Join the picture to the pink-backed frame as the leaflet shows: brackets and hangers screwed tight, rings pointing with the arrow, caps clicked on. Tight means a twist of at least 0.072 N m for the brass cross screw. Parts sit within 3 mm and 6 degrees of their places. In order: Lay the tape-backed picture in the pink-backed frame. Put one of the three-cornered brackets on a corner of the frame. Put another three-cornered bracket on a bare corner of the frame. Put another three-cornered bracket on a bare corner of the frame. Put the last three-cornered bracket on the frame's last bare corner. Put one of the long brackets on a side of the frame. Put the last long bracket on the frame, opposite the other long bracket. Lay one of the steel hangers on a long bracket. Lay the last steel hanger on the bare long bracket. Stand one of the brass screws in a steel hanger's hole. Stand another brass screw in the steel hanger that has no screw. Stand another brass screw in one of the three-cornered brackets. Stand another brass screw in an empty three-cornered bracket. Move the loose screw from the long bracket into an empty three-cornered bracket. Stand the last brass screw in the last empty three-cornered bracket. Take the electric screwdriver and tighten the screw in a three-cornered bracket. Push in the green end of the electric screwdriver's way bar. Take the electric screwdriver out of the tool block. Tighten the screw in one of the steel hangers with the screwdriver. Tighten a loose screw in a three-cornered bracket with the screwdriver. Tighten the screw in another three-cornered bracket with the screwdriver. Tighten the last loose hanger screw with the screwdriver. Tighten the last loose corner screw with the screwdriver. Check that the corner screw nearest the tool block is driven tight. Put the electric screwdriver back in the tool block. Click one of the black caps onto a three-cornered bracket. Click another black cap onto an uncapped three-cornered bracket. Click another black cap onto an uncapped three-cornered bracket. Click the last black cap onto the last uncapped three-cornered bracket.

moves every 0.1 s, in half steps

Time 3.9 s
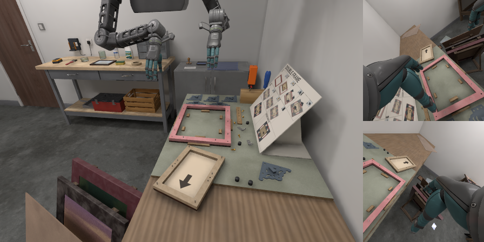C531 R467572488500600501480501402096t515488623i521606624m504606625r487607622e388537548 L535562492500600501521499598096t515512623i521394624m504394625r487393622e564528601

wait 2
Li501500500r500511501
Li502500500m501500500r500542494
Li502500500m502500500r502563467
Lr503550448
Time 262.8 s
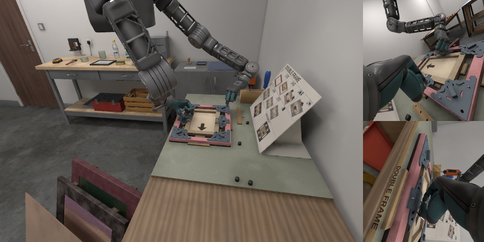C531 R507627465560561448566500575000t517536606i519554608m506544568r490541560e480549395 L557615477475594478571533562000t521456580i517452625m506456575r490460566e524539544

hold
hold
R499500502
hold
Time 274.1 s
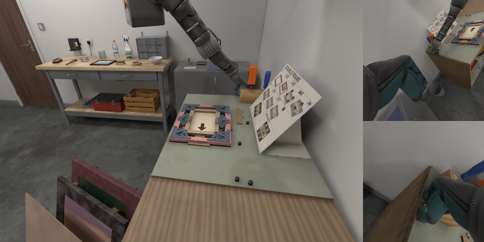C531 R596636544496599486597500476013t518527606i517567608m506543574r490540566e531542490 L513536647500600499420500560000t521456580i517452625m506456575r490460566e415451655

hold
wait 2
Rt500505500i501495500
hold
Ri500495500
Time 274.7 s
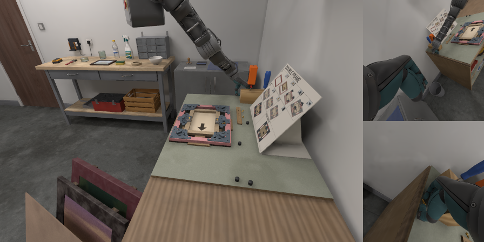C531 R596636544496599486597500476006t518531606i518563608m506543574r490540566e531542490 L513536647500600499420500560000t521456580i517452625m506456575r490460566e415451655

Ri500495500
Rt500501500i500495500
Rt500501500i501495500
Rt500503500i501495500
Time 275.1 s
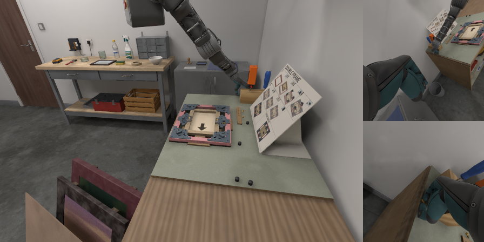C531 R596636544496599486597500476002t518533606i519557608m507543574r490540566e531542490 L513536647500600499420500560000t521456580i517452625m506456575r490460566e415451655

Rt500504500i501495500
Ri500495500
R501502498t500503500i500496500
Rt500503500
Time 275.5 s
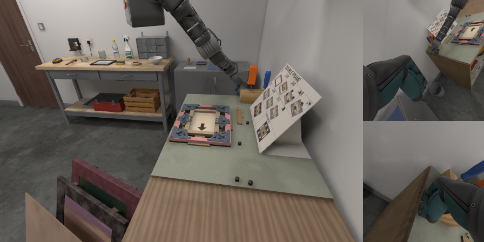C531 R596636544496599486597500476000t518537607i519552608m507543574r490540566e531542490 L513536647500600499420500560000t521456580i517452625m506456575r490460566e415451655

R498504499t500498500i500499500
Rt500501499i500498499m500500499r500500499
R498504499t500502498i501497498m500500497r500500497
hold
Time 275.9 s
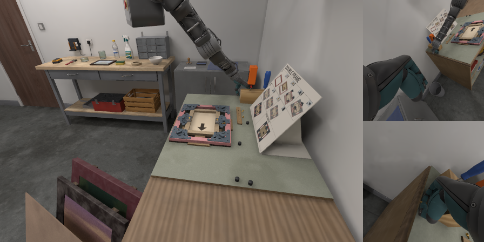C531 R596636544496599486597500476000t518537606i519551607m507543572r490540564e531542490 L513536647500600499420500560000t521456580i517452625m506456575r490460566e415451655

Rt500503498i501496498m500500497r500500497
Rt500503499m500500497r500500497
Rm500500497r500500497
Rm500500497r500500497
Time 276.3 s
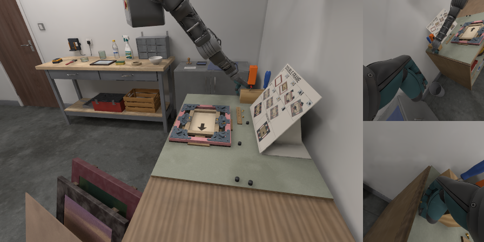C531 R597636544497599486597500475000t518537606i520551607m507543569r490540561e531542490 L513536647500600499420500560000t521456580i517452625m506456575r490460566e415451655

Rm500500497r500501497
hold
Rm500501498
Rm500501498r499501499
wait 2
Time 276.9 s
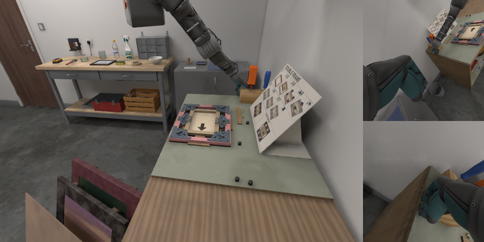C531 R597636544496599486597500475000t518537606i520551607m507544565r490542558e531542490 L513536647500600499420500560000t521456580i517452625m506456575r490460566e415451655

R497496501
R496490502
R498482503
R497476508500498500500
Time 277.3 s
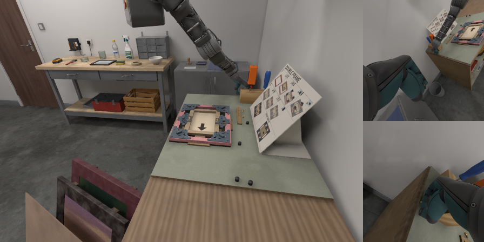C531 R596634544496599486597500476000t518537606i520551608m507544564r489542557e531542488 L513536647500600499420500560000t521456580i517452625m506456575r490460566e415451655

R484472513500492500500
R465472520500484500500
R438476516500474500500
R418484510500466500500
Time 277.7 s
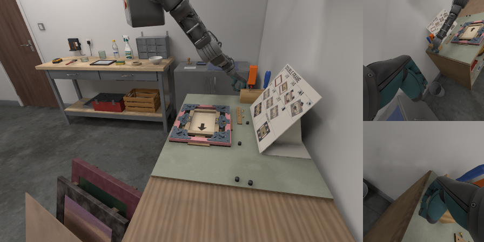C531 R589628548498599486599500486000t518537606i520551608m507544564r489542557e530545481 L513536647500600499420500560000t521456580i517452625m506456575r490460566e415451655

R406490499500464500500e487520423
R404494495500464500500e487514426
R406498492500464500500e486510432
R406500489499462502500e485508437
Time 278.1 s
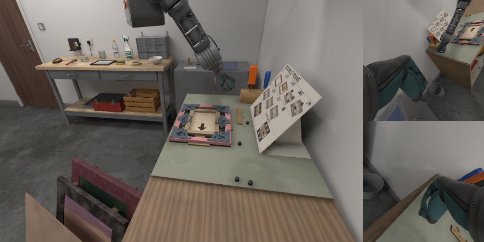C531 R570627547502599486599499513000t518537606i520551608m507544564r489542557e527548465 L513536647500600499420500560000t521456580i517452625m506456575r490460566e415451655

R405502486499462502500e487504441
R406502485502464501500e487502445
R406504485502464501500e487498448
R407506480499464502500e487498452
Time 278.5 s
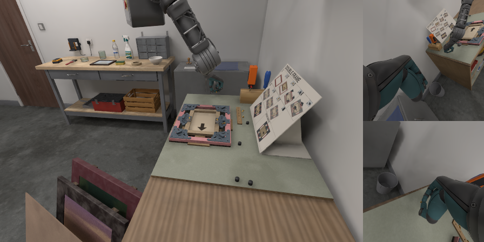C531 R550627544505599487592500539000t518537606i520551608m507544564r489542557e524549454 L513536647500600499420500560000t521456580i517452625m506456575r490460566e415451655

R408510479500464500500e487496455
R409512474500464500500e489496456
R415514472500466500500e489494459
R425518471499470502500e489496463
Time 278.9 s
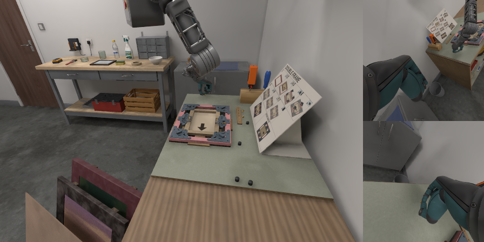C531 R532629539509599489579500561000t518537606i520551608m507544564r489542557e522548445 L513537647500600499420500560000t521456580i517452625m506456575r490460566e415451655

R444518476501480503500e488496475
R465516484500490500500e491498484
R484510492500496500500
hold
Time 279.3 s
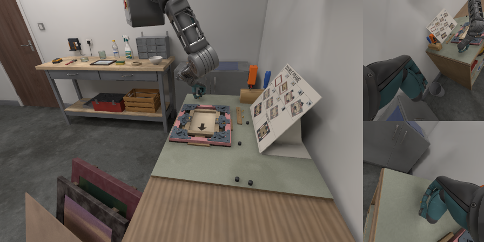C531 R523632536510599490573500568000t518537606i520551608m507544564r489542557e520548441 L513536647500600499420500560000t521456580i517452625m506456575r490460566e415451655

R501500498
hold
hold
Rt501502500
